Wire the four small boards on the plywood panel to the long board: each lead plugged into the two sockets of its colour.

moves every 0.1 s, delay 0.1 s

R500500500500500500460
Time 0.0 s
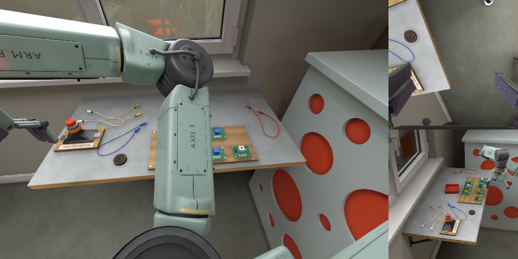C546 R415571292495600507481506402120e494539327

R503501502501502500460
R509502506503505500460
R521504515505507500460
R534508526507509500460
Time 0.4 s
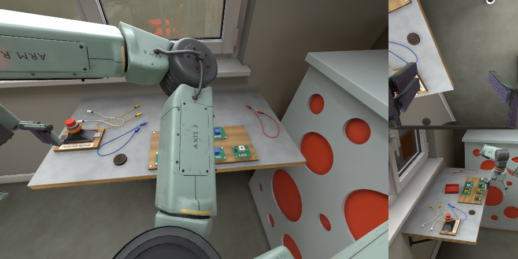C546 R417571294495599510477509403102e496539327

R544510534507510500460
R548511536507510500460e559508490
R549511537506509500460e563506483
R550511537506508500460e564502475
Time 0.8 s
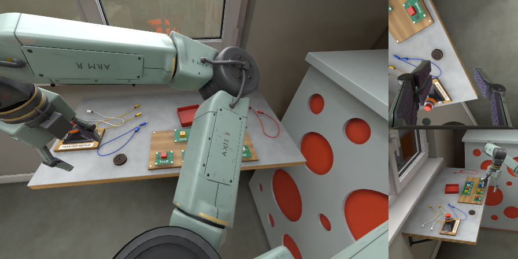C546 R436576308497598521463518409066e516542325

R549511537506508501468e561505471
R549512536506508501500e556511470
R549512536505507501500e552508464
R549511537505507501500e547511464
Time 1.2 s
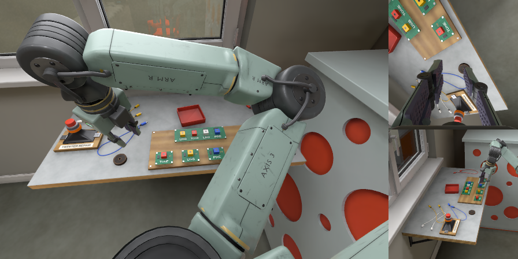C546 R457581324498596529453525415030e542545314

R549511537506507501500e542515465
R549512538506507501500e537511462
R548511537505506501500e532512464
R550511538505507501500
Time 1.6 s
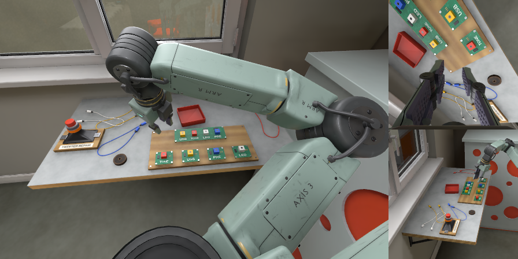C546 R477586340499593536444530422029e561551298

R549512538506507501500
R549512538506507502500
R549512538506506502500
R549512538506506502500
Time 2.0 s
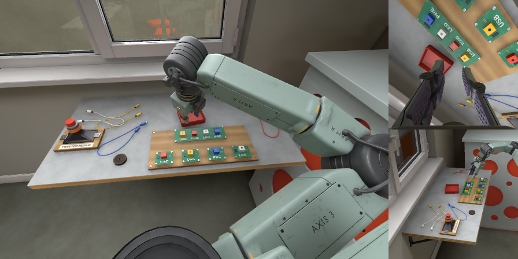C546 R498591355500590543436533430029e571560286

R549512538506506502500
R548512537506506502500
R548512538506507502500
R548512539506507502500
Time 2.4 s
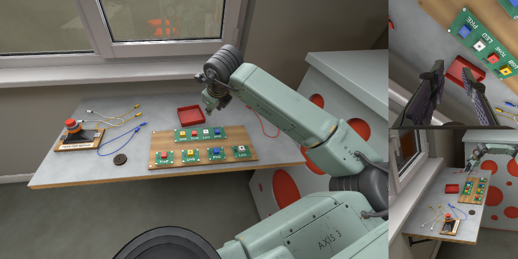C546 R519596371502587549429536439029e576569278

R547512538506506503500
R548513538506506503500
R548513538506507503500
R546514538507507503500
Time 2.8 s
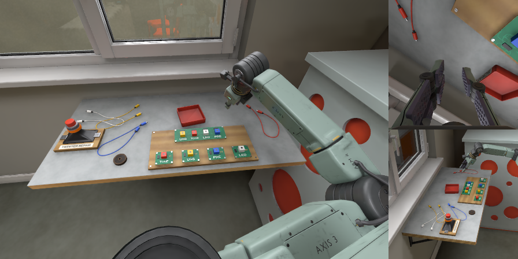C546 R540601387503583556423537449029e578576276

R546514538507507504500
R544515537507507504500
R538514533507506504500
R530514528507506503500
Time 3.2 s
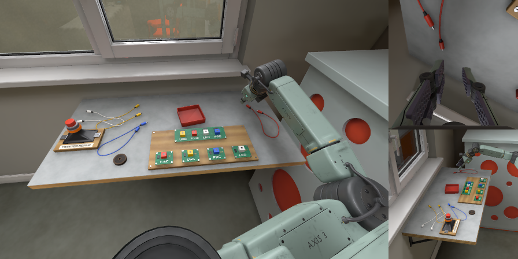C546 R560607403504578563416537460029e577583279

R520512520506505503500
R509509513504503502500
R502505507
hold
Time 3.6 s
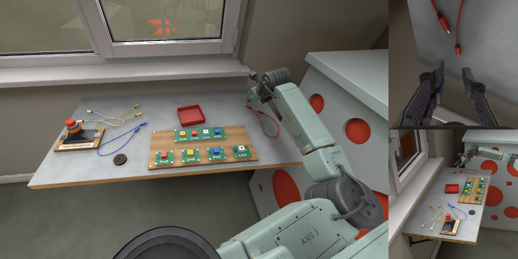C546 R568612410505574567413536467029e575588281

R499500501
hold
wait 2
R500507502500495500500
R500514504500490500492
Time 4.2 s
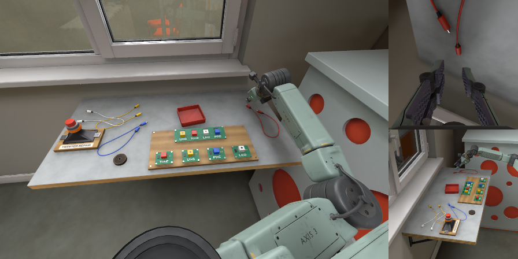C546 R568612410505574568413536468029e575589282

R500518505500487501500
R500518505500488501500
R502518505500492500500
R502517505
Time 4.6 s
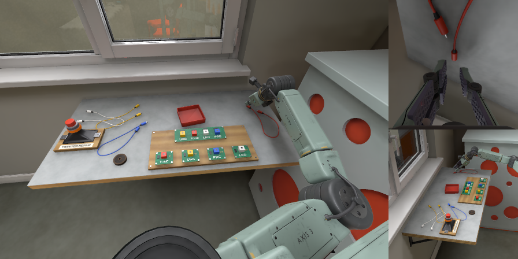C546 R568619412494574567419535454021e574593282

R501510503
hold
hold
hold
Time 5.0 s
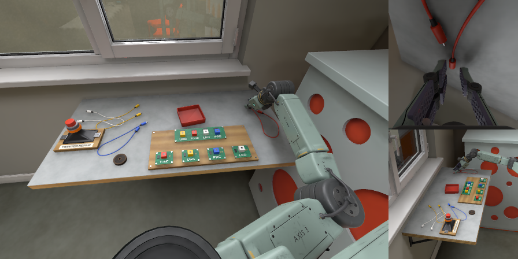C546 R568623413492574567420536451021e573595283

R501502501
R501503501
R501504501
R501504501
R501504502
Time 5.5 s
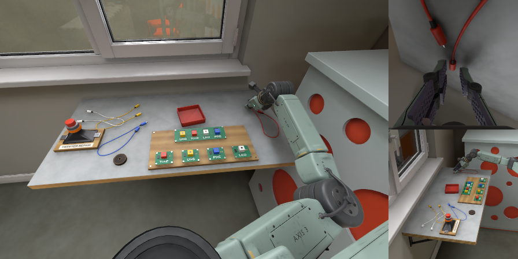C546 R568624414492574567420536451021e573595284

R500504502
R500504501
R501504501
R500500500
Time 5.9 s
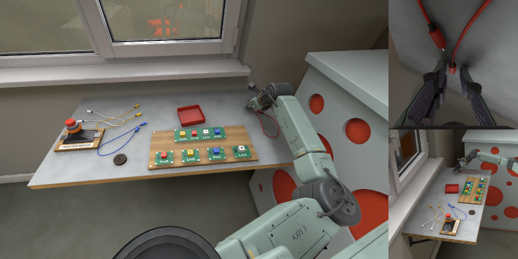C546 R569626414492574567420536451021e573596284

hold
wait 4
R501502500
R502503500501500500478
hold
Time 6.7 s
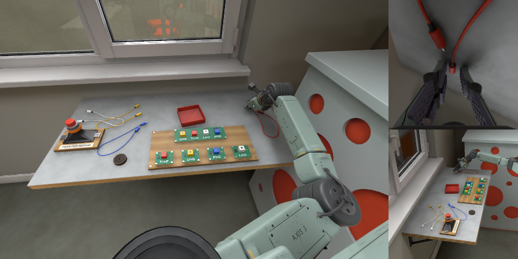C546 R569626414492574567420536451021e573596284

R501504500
hold
hold
hold
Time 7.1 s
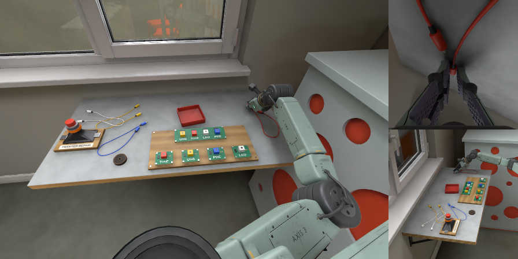C546 R569626414492573568420536452011e573597284

R500502500499500500500
hold
hold
hold
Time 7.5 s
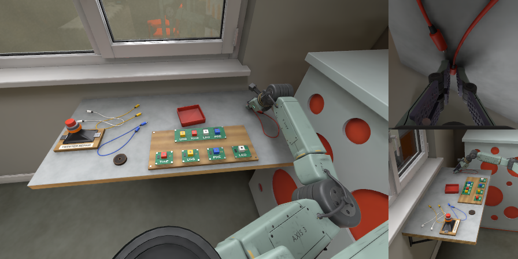C546 R569626414492573568420536452010e573597284

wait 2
R497494498500500499500
R494485496500498497500
R487475491500494490500
R480470486499490484500
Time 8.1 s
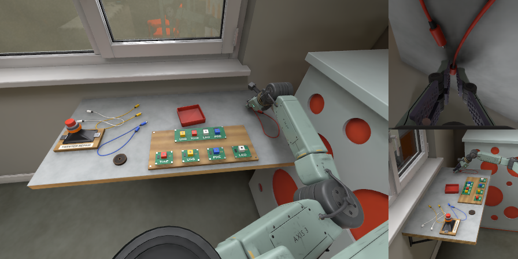C546 R568623413493573568421538451010e573595283

R473470481499487479500
R471473479499486478500
R467476477499486478500
R466479476498486478500
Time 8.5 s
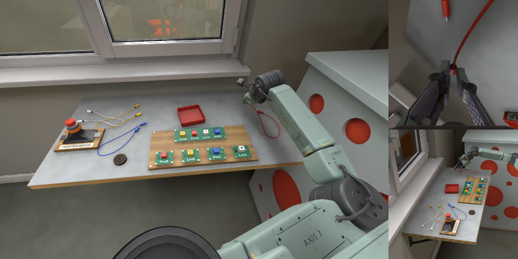C546 R558611406502574567444557439010e576585279

R465482476497486478500
R464483475496485478500
R465487475495486478500
R465490475495486478500
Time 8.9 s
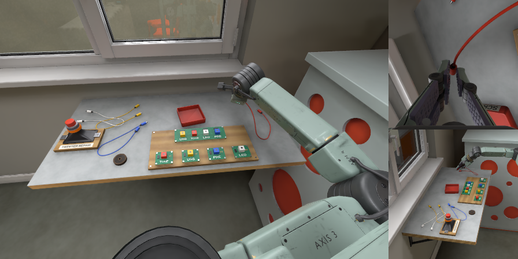C546 R543603396513574566479567429010e577573276

R464492475495486478500
R464493475494486478500
R463496474493486478500
R464499475492487478500
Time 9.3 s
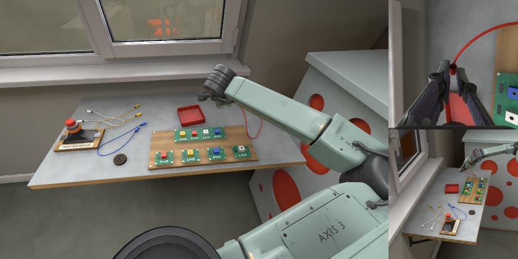C546 R528599385524572565516563424010e575559278

R464501475492486478500e482472519
R464504475491486477500e481484526
R466508476491487478500e480493530
R467510478490487477500e475489533
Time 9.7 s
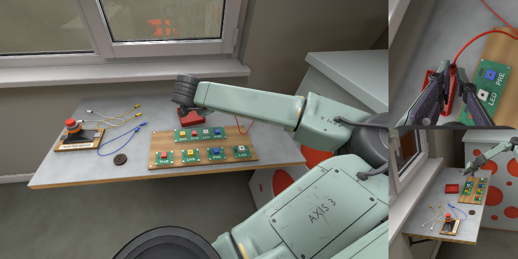C546 R513600374534570563549544425010e568549286

R470513480490487478500
R474516482490488479500
R480518486490489482500
R487516491492492486500
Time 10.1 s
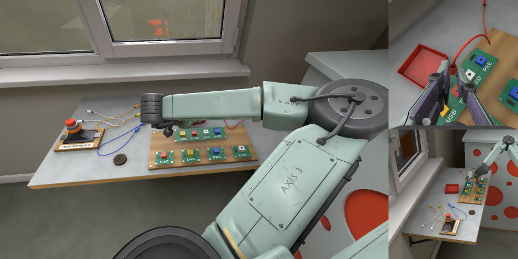C546 R500605365545565561573514433010e556543300

R493513495495495491500
R496510497497498496500
R499506499499499499500
hold
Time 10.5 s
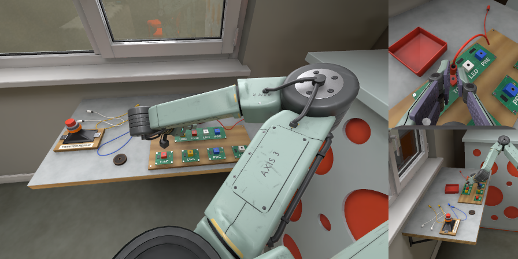C546 R496611362549563560579497438010e549542306

R500500500500500500500
hold
R500500500
R500504500501500499500
R500508499
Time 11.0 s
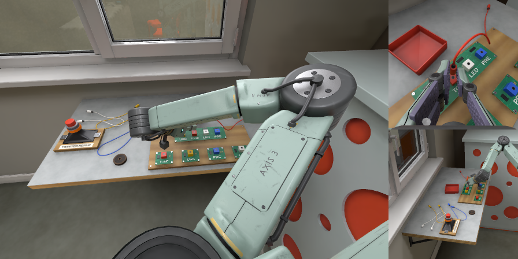C546 R496611362549563560579497439010e549542306

R499509499501500499500
R500509499
R500507500
R500507500
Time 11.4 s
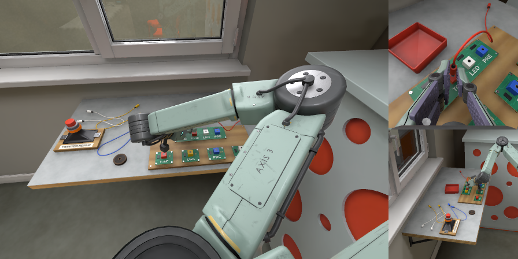C546 R496615362550562561579496439010e547543308

R500507500
R500507500
R500509501
R500509501
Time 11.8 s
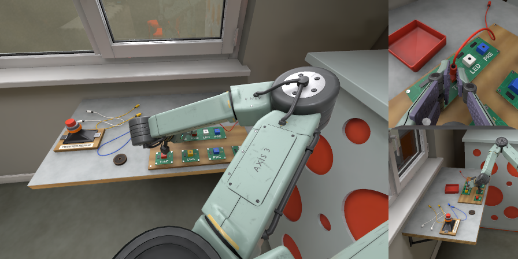C546 R496617362551561561579496438010e547544309

hold
hold
R499507500
R500508500
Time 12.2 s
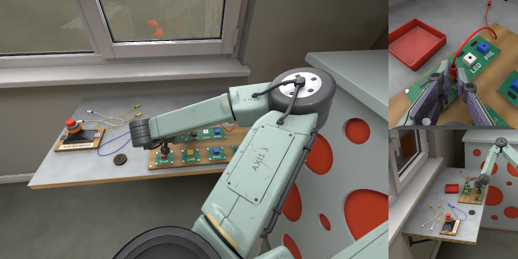C546 R496618362551561561579496438010e547545310

hold
hold
R500504501
R500499501
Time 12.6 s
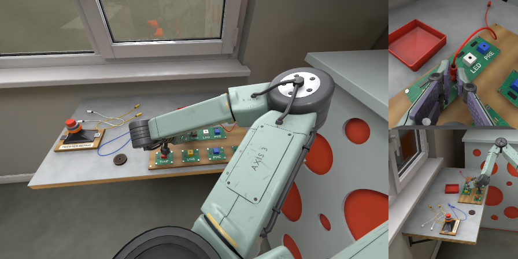C546 R496618362551560562579496438010e546545311

hold
R499499500
R499499500
hold
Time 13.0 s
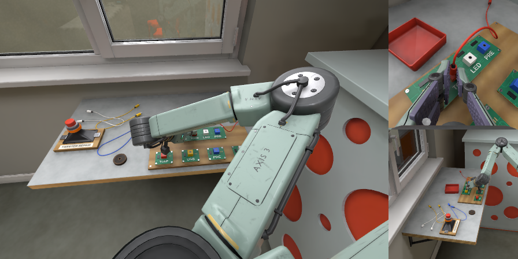C546 R496618362550562560579496438010e547544309

R499499500500499500514
R499500500
R500501500
hold
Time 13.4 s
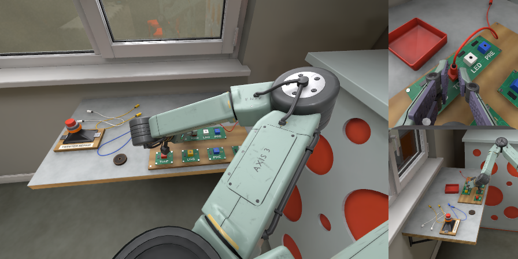C546 R496618362550562561579496439020e547544309

hold
hold
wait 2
R496495495e499501501
R491487489
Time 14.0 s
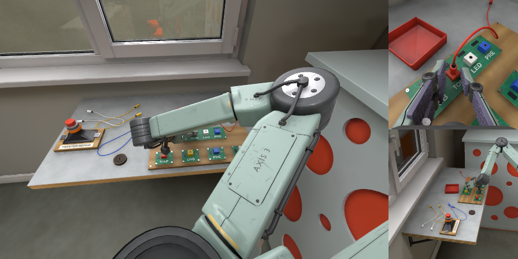C546 R496618362550562561579496439024e547545309

R483476480
R482467476500501500500
R500461488501502503500
R524462505502502506500e533494464
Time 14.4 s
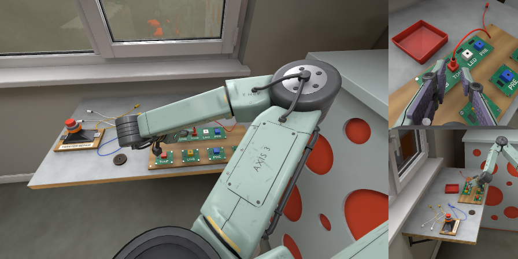C546 R490609355550562561579496439024e545540309

R542470518502503507500e548518461
R549478525502503507506e546525460
R552486528502504507500e538520460
R554490529503503507500
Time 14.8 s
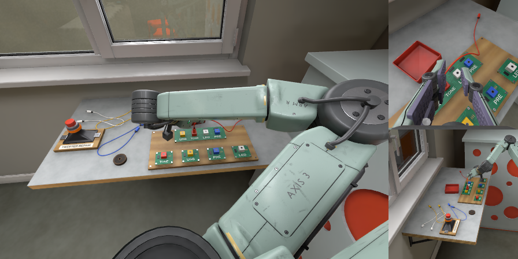C546 R504596360546565560577505436024e561544294

R553496529503503507500
R553501529503503507500
R553504529502503506500
R554508529502503506500
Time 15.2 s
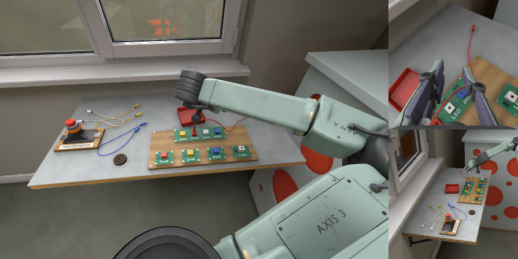C546 R526594372542568560572515433030e572551279

R552512529502503507500e512526487
R552515529503503507500
R550519529503503507500
R549523528502503506500
